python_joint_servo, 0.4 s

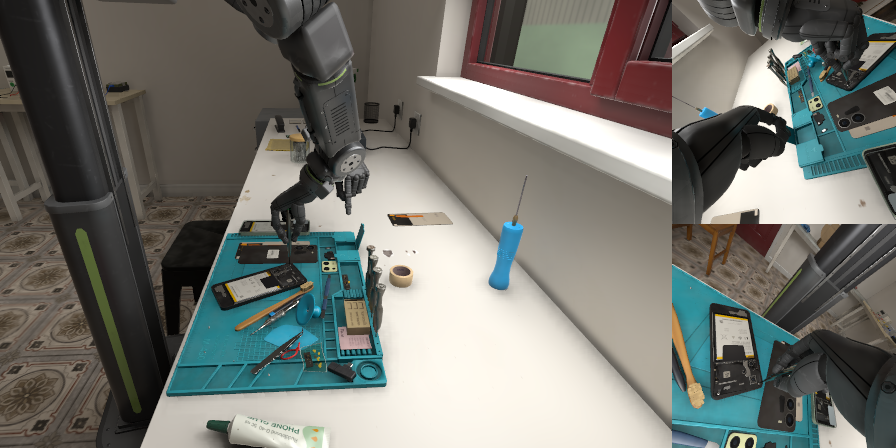R joints 54 44 -115 84 -74 52 56, 280 -225 824, 2 -1 -100, -87 49 -2, 0, tips 10 33 104, 20 45 105, 5 47 105, -9 37 47, -19 35 43. L joints 58 -2 -120 53 114 -18 -45, 421 -120 842, -6 0 -100, -13 99 1, 0, tips 28 -65 79, 24 -89 104, 5 -33 54, -8 -32 49, -18 -31 46. Torso joints 924. Base. Camera 189 -866 1180, 24 86 -45, 96 -26 2
right.servo_j([0.943, 0.768, -2.010, 1.467, -1.295, 0.905, 0.986])
right.gripper.move(0.000)
right.move_thumb(0.010, 0.033, 0.104)
right.move_index(0.020, 0.045, 0.105)
right.move_middle(0.005, 0.047, 0.105)
right.move_ring(-0.009, 0.037, 0.047)
right.move_little(-0.019, 0.035, 0.043)
left.servo_j([1.020, -0.042, -2.100, 0.924, 1.987, -0.317, -0.782])
left.gripper.move(0.000)
left.move_thumb(0.028, -0.065, 0.079)
left.move_index(0.024, -0.089, 0.104)
left.move_middle(0.005, -0.033, 0.054)
left.move_ring(-0.008, -0.032, 0.049)
left.move_little(-0.018, -0.031, 0.046)
torso.move(0.924)
base.move(0.000, 0.000, 0.000)

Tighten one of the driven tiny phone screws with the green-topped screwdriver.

right.servo_j([0.934, 0.773, -2.004, 1.462, -1.286, 0.894, 0.990])
right.move_thumb(0.014, 0.043, 0.101)
right.move_index(0.019, 0.042, 0.104)
right.move_middle(0.005, 0.043, 0.103)
right.move_little(-0.018, 0.035, 0.043)
left.move_index(0.024, -0.092, 0.102)
